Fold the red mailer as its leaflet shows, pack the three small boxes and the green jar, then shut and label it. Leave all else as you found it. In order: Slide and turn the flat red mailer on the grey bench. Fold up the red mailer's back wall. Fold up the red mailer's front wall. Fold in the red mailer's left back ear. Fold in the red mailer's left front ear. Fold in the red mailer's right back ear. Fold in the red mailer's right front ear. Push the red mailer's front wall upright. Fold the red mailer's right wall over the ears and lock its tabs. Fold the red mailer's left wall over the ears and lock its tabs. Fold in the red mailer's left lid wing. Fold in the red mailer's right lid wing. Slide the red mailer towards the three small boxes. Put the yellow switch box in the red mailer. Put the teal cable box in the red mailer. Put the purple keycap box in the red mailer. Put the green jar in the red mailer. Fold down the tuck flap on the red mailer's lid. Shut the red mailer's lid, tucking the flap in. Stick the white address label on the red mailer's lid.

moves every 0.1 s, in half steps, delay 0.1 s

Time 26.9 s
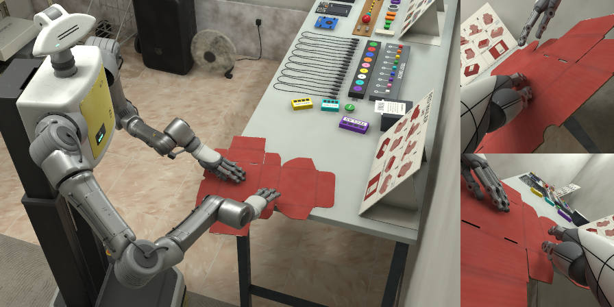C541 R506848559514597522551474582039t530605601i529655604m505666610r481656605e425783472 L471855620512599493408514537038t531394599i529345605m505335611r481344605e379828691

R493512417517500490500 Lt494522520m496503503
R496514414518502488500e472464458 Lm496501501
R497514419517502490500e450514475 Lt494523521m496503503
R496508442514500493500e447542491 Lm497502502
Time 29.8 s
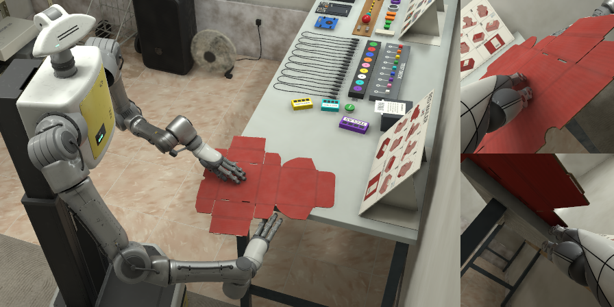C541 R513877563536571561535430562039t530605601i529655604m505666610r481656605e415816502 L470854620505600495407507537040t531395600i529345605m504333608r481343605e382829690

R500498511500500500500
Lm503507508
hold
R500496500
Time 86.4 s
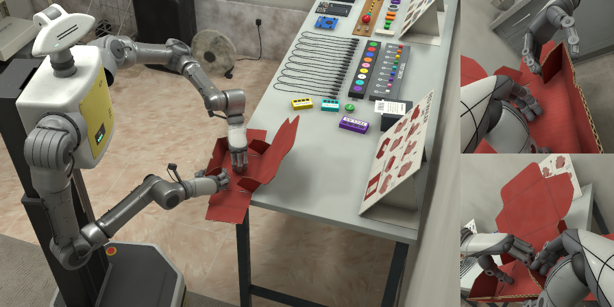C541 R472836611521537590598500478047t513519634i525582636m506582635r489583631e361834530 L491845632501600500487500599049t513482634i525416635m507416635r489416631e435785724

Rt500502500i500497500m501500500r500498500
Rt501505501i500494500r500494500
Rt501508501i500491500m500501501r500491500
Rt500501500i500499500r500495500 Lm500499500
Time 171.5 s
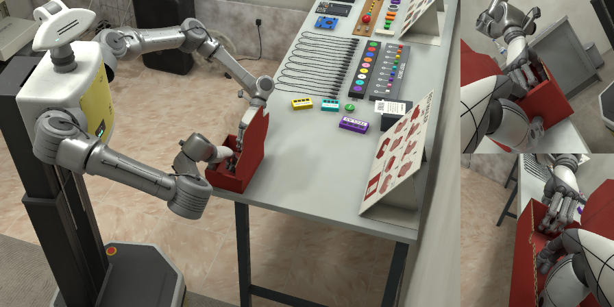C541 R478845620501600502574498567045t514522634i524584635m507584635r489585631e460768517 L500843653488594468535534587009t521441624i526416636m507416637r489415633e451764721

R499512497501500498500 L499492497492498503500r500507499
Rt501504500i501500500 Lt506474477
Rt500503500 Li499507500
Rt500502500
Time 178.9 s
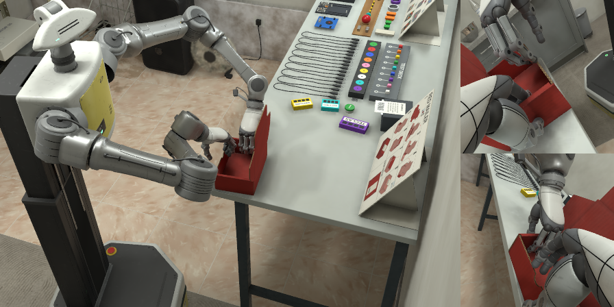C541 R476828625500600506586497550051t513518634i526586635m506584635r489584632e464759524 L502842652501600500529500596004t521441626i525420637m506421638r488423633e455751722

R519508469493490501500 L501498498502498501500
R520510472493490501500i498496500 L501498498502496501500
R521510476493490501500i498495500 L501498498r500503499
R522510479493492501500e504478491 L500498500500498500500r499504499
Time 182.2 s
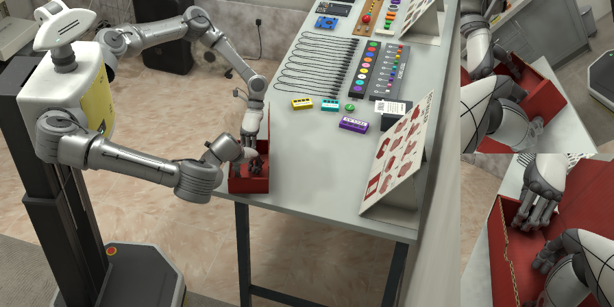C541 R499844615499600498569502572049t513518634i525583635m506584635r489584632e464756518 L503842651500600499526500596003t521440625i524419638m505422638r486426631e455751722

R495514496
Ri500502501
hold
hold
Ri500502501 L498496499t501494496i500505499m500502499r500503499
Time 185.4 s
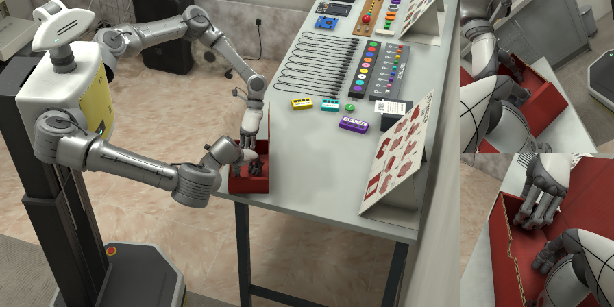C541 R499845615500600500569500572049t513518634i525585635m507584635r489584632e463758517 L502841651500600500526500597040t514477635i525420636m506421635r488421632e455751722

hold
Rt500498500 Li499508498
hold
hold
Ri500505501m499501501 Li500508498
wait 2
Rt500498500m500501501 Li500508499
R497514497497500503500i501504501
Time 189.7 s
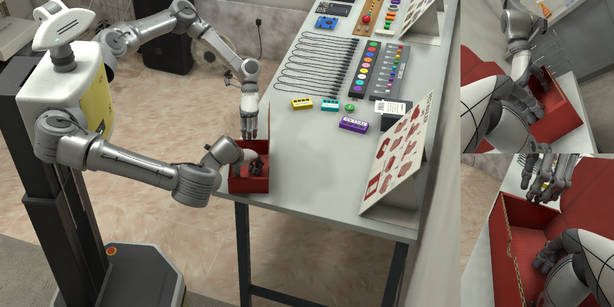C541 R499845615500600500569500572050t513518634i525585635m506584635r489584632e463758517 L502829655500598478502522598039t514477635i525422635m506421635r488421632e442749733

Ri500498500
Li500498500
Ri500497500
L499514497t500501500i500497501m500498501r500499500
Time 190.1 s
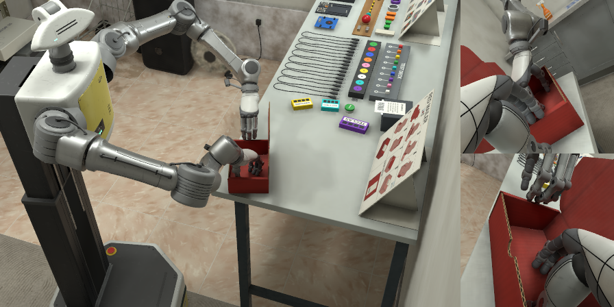C541 R499845615501600500569500572050t513518634i525585635m506584635r489584632e463758518 L502829655500597477502523597039t514477635i525422634m506422635r488421632e442750733

L499488497t499505500i500493502m500494501r500495500
L498460499i499491502m500492501
L499454502504500502500i500495500
L498466506504496506500i500500499m500499499e504468502
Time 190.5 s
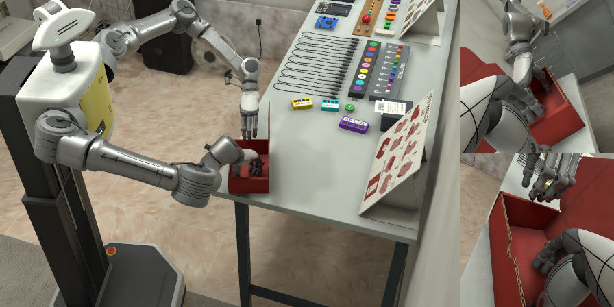C541 R499845615500600500569500572050t513517634i525584635m506583635r489584632e463758517 L502824655500598479502521598049t513481635i525415636m506416636r488417632e442745734

Ri500497500 L498478510504490510500
L501482518505486513500
L502486522507482516500m500501500
L500486526508480518500
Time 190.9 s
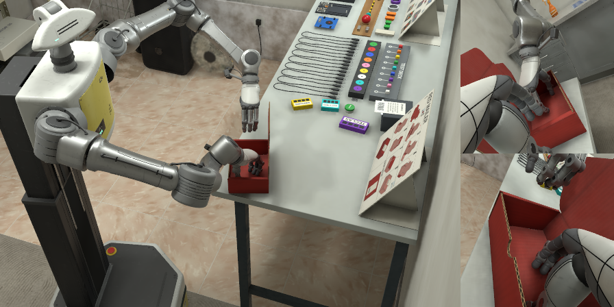C541 R499845615500600500569500572050t513518634i525584635m506583635r489584632e463758517 L502820658493598482493518598050t513482635i525416635m506416635r488416632e442739734

L502488527509478521500
L501490529508476523500
Rt500501501m500502501 L503490529508474523500
L503492529509474521500
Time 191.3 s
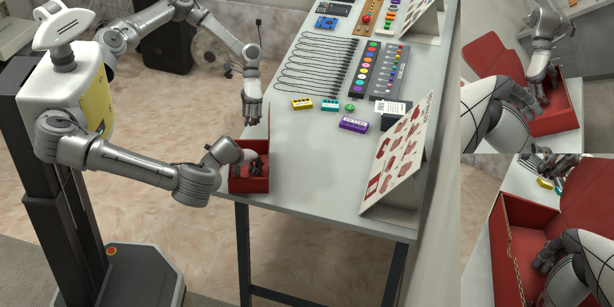C541 R499845615500600500569500572050t513518634i525584635m506583635r489584632e463758517 L502817666478597485470508595049t513482635i525416635m506416635r488416632e441735735

L504492528508476518500
Ri500496500 L505492526504478517500
Rm501502501 L507492525500478515500
Rt500500499 L510492523499478513500
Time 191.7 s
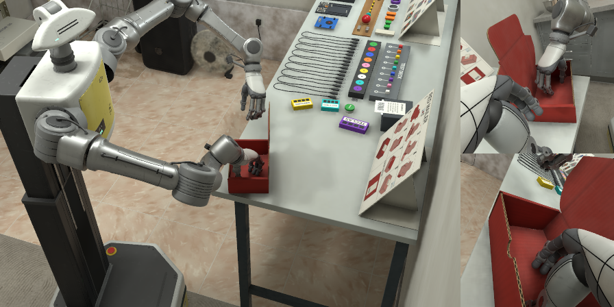C541 R499845615500600499569501572049t513518635i525584635m506584635r489584632e464757518 L503816671469594484455500589049t513482635i525416635m506416635r488416632e440732736

L514492525497478514500
L517492527491478516500
Rm500503501 L522492524487478516500
L523494522485476515500
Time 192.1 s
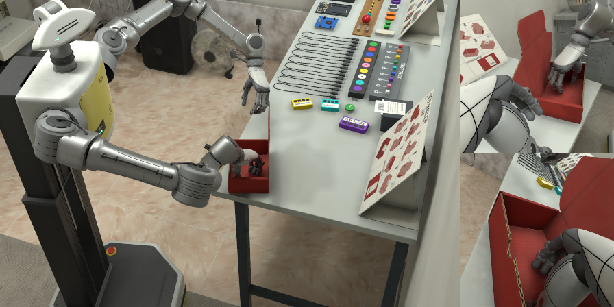C541 R499845615500600500569500572049t513518634i525584635m507583635r489584632e463758517 L507814677461588472439499579049t513482635i525416635m506416635r488416632e440734736

L524494521483476515500
Ri500496500 L525496517483478515500
L526498511485480515500
L527500502486482514500
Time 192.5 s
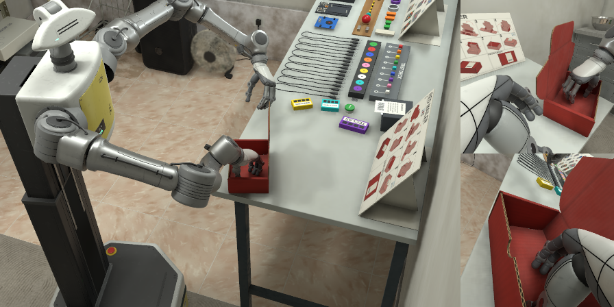C541 R499845615500600500569500572049t513518634i525584635m507583635r489584632e463758517 L513812681457578454427500568049t513482635i525416635m506416635r488416632e441738735

Ri500495500 L531500493484482513500
L537500485485484511500
L542502476487486510500
L544502471487486510500
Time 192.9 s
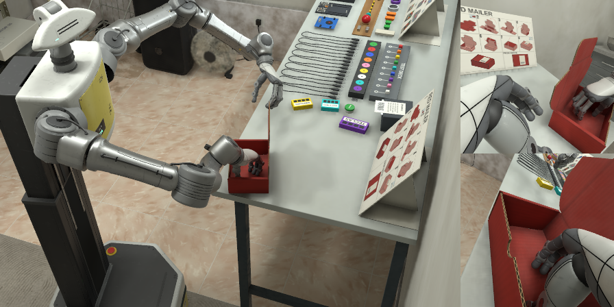C541 R499845615500600500569500572049t513518634i525584635m507583635r489584632e463758517 L521813678457568440419500559049t513482635i525416635m506416635r488416632e445745731

Rt500500501 L543502468485484509500
Rm500504501 L541504467484482508500
Ri499495501 L541506463484482508500
Ri499495500 L536506459486482507500
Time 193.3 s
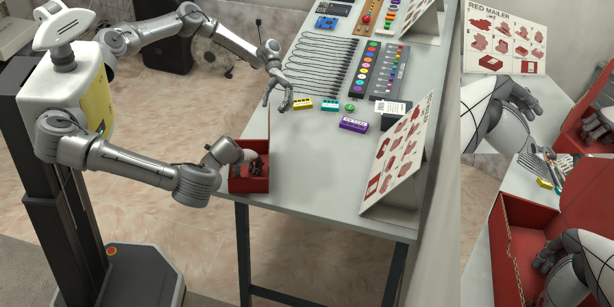C541 R499845615500600500569500572049t513518634i525584636m507584635r489584632e463757517 L530813671460558429413500549049t513482635i525416635m506416635r488416632e451752725

L526506457489486506500
L514504454492490503500
Rt500500499 L501500444496494500500
Rm500501500 L490498440
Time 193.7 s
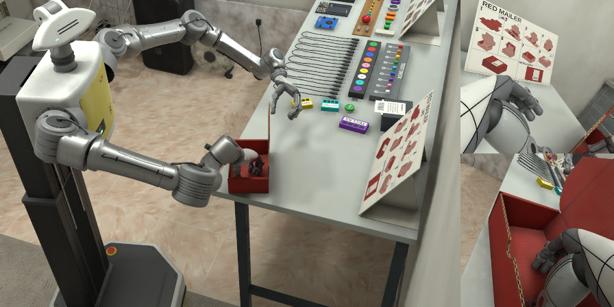C541 R499845615500600500569500572050t513518635i525583636m507585636r489584632e463757517 L535814661464550421409500541049t513482635i525416635m506416635r488416632e452756723

L491498459500498500500
hold
L498498499
Rm500500501
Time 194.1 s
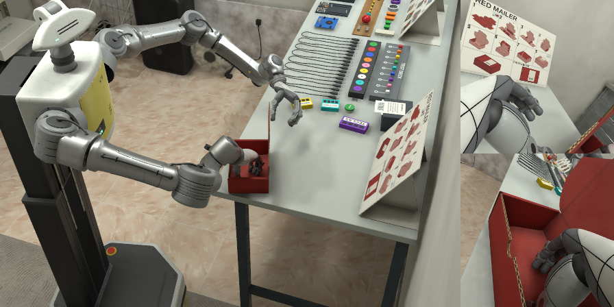C541 R499845615500600500569500572050t513518634i525584636m506585635r489584632e463758517 L534814654465550421408500540049t513482635i525416635m506416635r488416632e452756723

L492498499
Rm500499500 L466500499500496500500
L440498499500492500500
L435498491500488500500
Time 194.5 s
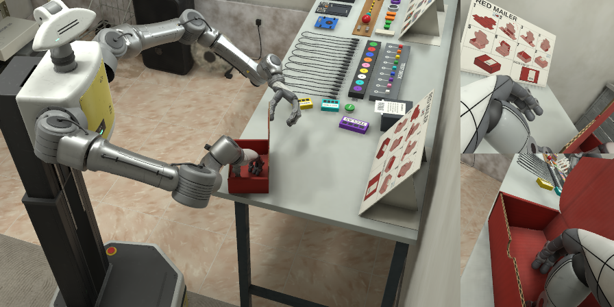C541 R499845615500600500569500572050t513518634i525583636m506585635r489584632e463758517 L530814655467550420408500538049t513481634i525416635m506416635r488416632e446754729

Rm500499501 L442498478500484500500t500502499
Ri500498500 L452498463500482500500
L464500451500482500500t499505500
Rt500501501i500502500m500502501 L479500446498476499500
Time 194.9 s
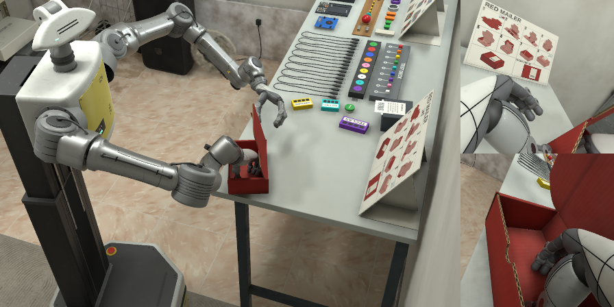C541 R499845615500600500569500572046t513517634i525579635m506582635r489584632e463758517 L518814648478551417403500525048t514480633i525416635m506417635r488416632e436754736

Ri500503500m500503501 L492500445498472499500t499504500
Ri500504500 L503500450499476502500t499503500
Ri500505500m500503501 L519500454499482502500
Ri500505501m500503501 L544500455
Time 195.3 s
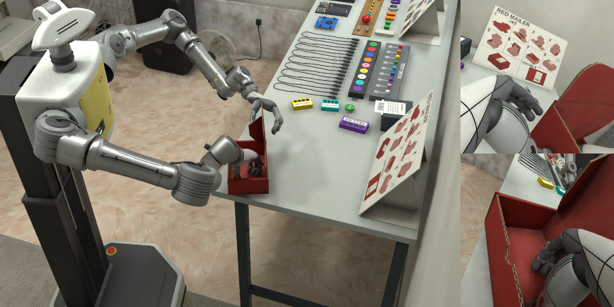C541 R499845615500600499569501572046t513519634i525580635m506582635r489584632e464757518 L519814638492551414400499508053t513485634i525416635m506417635r488416632e433763735

Ri500505501m500504501 L561498462t500499500
Rt500499500i500505501 L544498477t500497501
Rm500504502 L515500489501498498500t501496501
Ri501506501 L501498498t501495500
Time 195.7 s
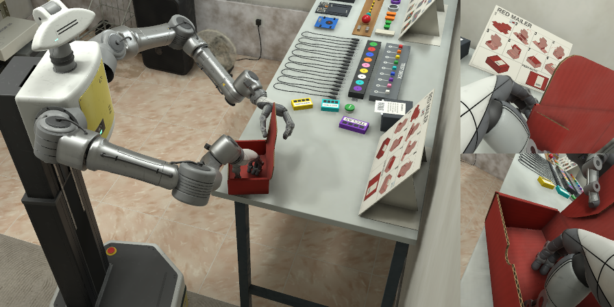C541 R499845615499600499569501572047t513519634i525581635m506583635r489584632e464757518 L528814633493550414400499508054t512487634i525416635m506417635r488416632e440764730

Ri501507502 Lt501494500
Rt500498499i501507501 L496500500
Ri501508501m500505501 L468500515t501494500
Rt500499500 L441500534500502500500
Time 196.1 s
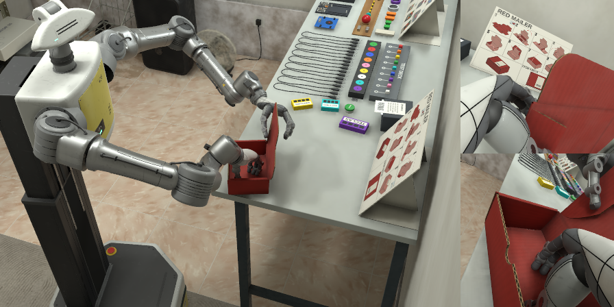C541 R499845615500600500569500572048t513518634i525581635m507583635r489584632e463757517 L525814634494551414400500507050t513482634i525416635m506417635r488416632e437765732

Ri500509501m499505502 L448500552500516500500
Rm499505502 L472500562500528500500
Rt500501500i500509501 L500500578499528502500t500500499
Ri501509501 L516500587499524502500t500502499
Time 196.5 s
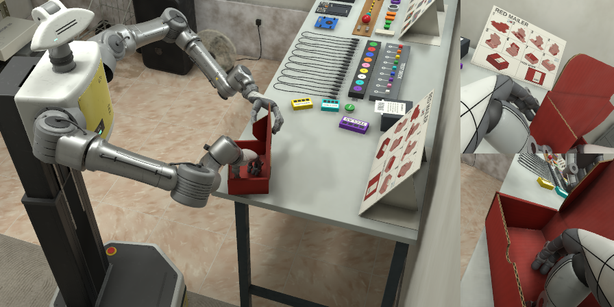C541 R499845615500600500569500572049t513517634i525582635m506584635r489584632e463758517 L517814646483551415402500520047t514479634i525416635m506417635r488416632e435754736

L514496571502520501500t500503500
L505496545503518499500
Rm501504501 L497496529506518496500
Ri500503500 L492494525509518495500
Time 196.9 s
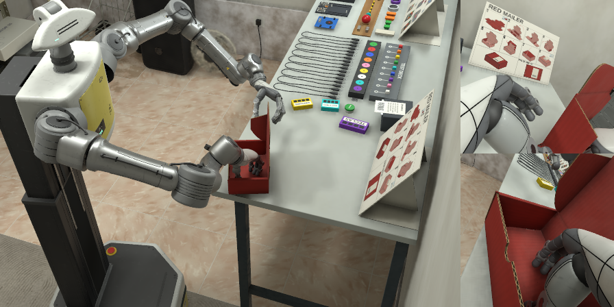C541 R499845615501600500569500572052t513518634i525588636m506585636r489584632e463758517 L519814659471552419406500534049t513482634i525416635m506417635r488416632e439749735

Rt500503500i500499500m501499500 L486492524513518495500
Rt501509499i499495499m500497499 L479492524516518493500
Rt501515498i499491499m500495499 L474490522517518490500
Rt501517497i499489499m500494499 L466490519520518489500
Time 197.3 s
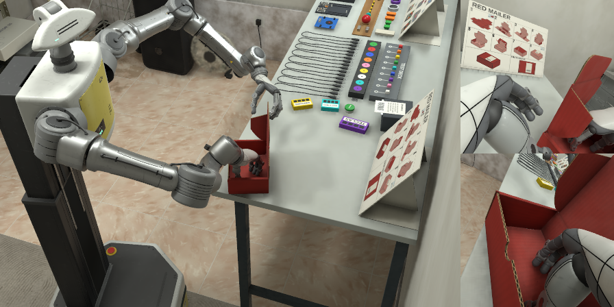C541 R499845615500600500569500572047t514522634i525589635m506583635r489584632e463757517 L515813666463562431412501548050t513482634i525416635m506417635r488416632e438743736

Rt500512498 L461486516521518487500
Rt498488502i500496501m500503501 L456486512523518486500
Ri500496500 L451484510526518485500
Ri500495501 L449484507525516486500
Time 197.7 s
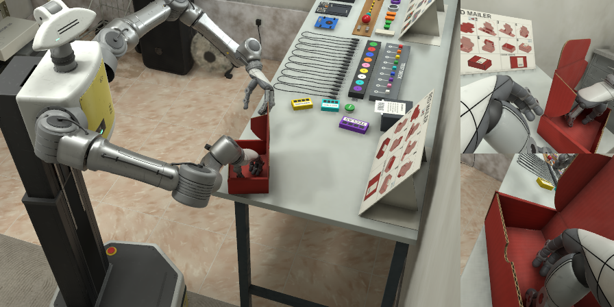C541 R499845615500600500569500572042t515526634i525587635m506582635r489584632e463758517 L505811670463577449420501559050t513482634i525416635m506417635r488416632e433734740

Rt498490500i500494500 L468490504516510492500
Rt498490500i500493500 L489496500
Rt499493500i500491500
Rt499496500
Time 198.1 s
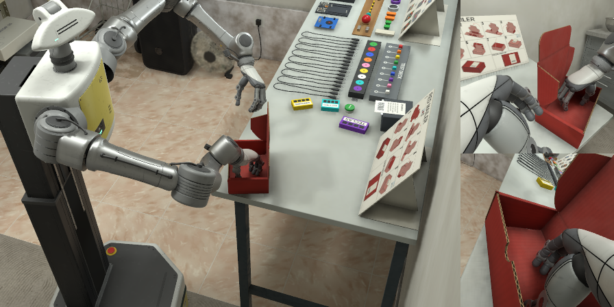C541 R499845615500600500569500572053t513516634i525588636m506583635r489584632e463758517 L501810671464582456422500563050t513482634i525416635m506417635r488416632e431730741

Ri499490499m500502500
Rt500499500
Ri499489499
Rt500501500
Ri499490500
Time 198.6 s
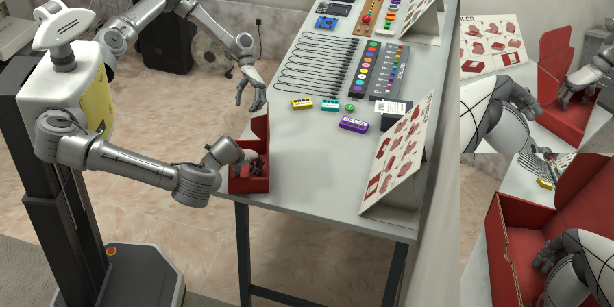C541 R499845615500600500569500572053t513515634i525585635m506584635r489584632e463758517 L501810671464582456422500563050t513482634i525416635m506417635r488416632e431730741

Rt500502501m501501501 L497498497
hold
Rt500503501
Rt500503500m500500501
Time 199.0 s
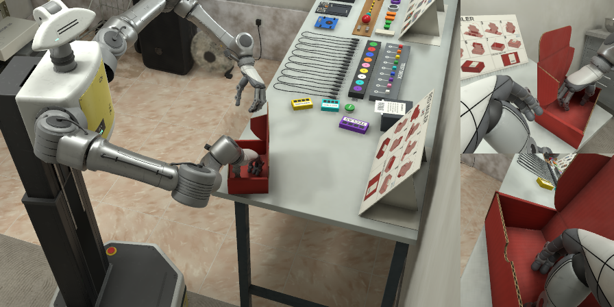C541 R499845615500600500569500572050t513516635i524580636m507585635r489584632e463757518 L501810671464582456422500563050t513482634i525416635m506417635r488416632e431730741

R494500493497498501500i500496499
R494474493497494501500i500497499m500499500
R492440494497492501500i501503500m500498500 L493496497504506495500
R483408493i501506501e515412489 L479494498511516485500
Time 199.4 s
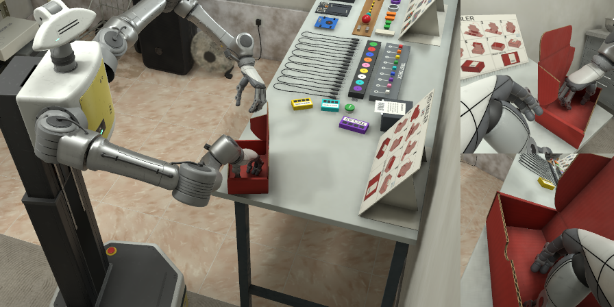C541 R499841614500600499567501574046t513518635i524577635m507584636r489584632e465751516 L501810671464582456423500563050t513482634i525416635m506417635r488416632e431729741

R479400487t500500499i500506501 L469496496515522478500
R480410481 L471496492516524476500
R482432475501500503500t500499500 L474498489515524478500
R488460467502500505500 L476500486515522480500
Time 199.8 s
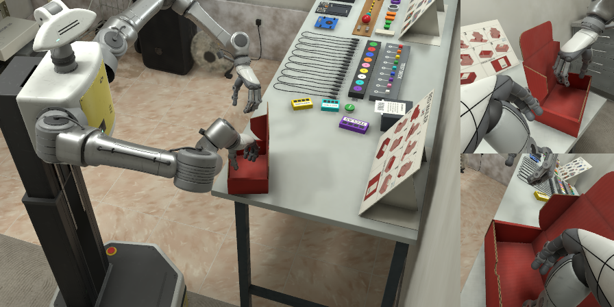C541 R495821611500600499566501575048t513519634i525583636m507584636r489584632e465736510 L496810671472592471434503575050t513482634i525416635m506417635r488416632e428726742

R493478460506502507500 L477502482514520482500
R494484452510504508500 L479502478513520484500
R493486443513504512500e480482444 L478502476511520485500
R496488436515504515500 L480502475511518485500
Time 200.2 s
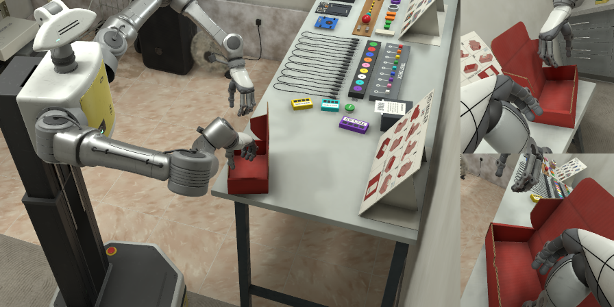C541 R493817602494600504568501574049t513518634i524583636m507584636r489584632e461732499 L492811668481597485447503585050t513482634i525416635m506417635r488416632e428724742

R497492428517504518500 L481504473511516485500
R498496419520506521500 L482506469510514487500
R501498414522506524500 L483504467509512489500
R504500406524506525500 L483506467508512490500
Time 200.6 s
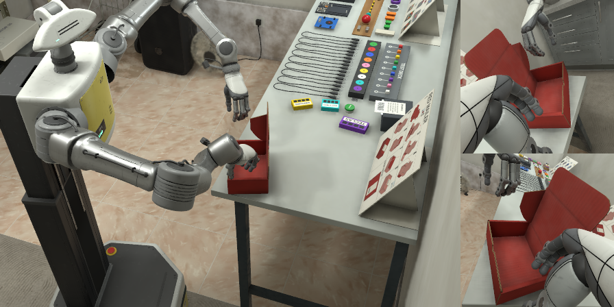C541 R493815584478595521571501571049t513518634i524583636m507584636r489584632e453726484 L488813661492600495459501591050t513482634i525416635m506417635r488416632e431723740

R507496425520506519500 L486506466506512492500
R504496465509504510500 L487508464505510493500
R499498493 L487508464505506493500
L487508462505506493500
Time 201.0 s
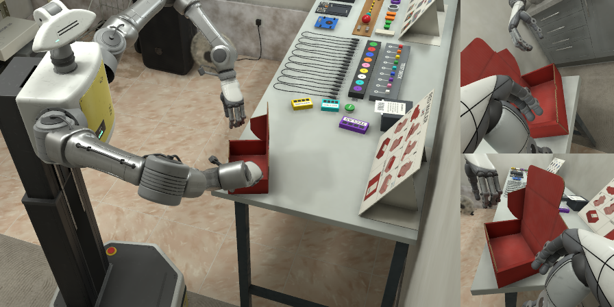C541 R494815575471591531573500569049t513518634i524583636m507584636r489584632e451716484 L486815655497600499465500594050t513482634i525416635m506417635r488416632e436723738

L486508460
L487510458501502498500
L499512445501502498500
L518516430
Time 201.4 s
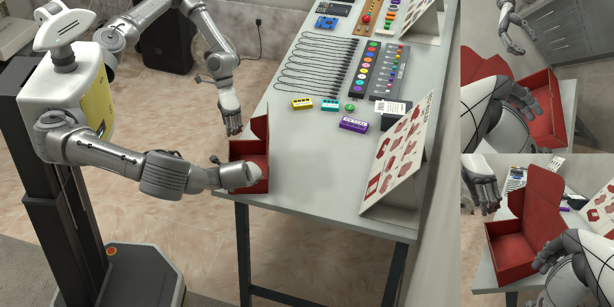C541 R494815575470591530572501569049t513518634i524583636m507584636r489584632e451716484 L484817646500600501468499595050t513482634i525416635m506417635r488416632e444724733

R498500499 L533522420
L543528422
L539540442
L527556472
